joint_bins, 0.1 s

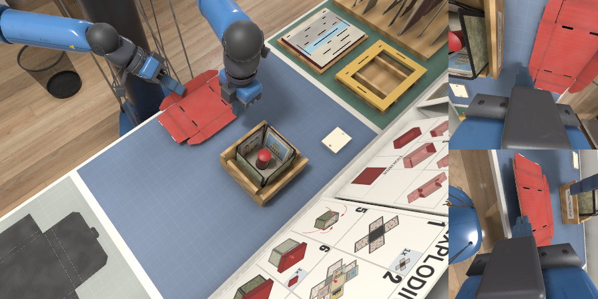R joints -42 -38 122 -3 -39 -56, 290 -33 56, 55 46 -70, 79 0 61, 1. L joints -26 12 96 0 -108 -65, 464 31 82, 0 0 -100, -100 1 0, 0. Torso joints 725. Base. Camera 759 -274 694, -34 29 -89, 67 75 -1

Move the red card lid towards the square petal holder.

127 128 128 126 127 130 0 129 128 128 128 128 128 0 128 128 128 128
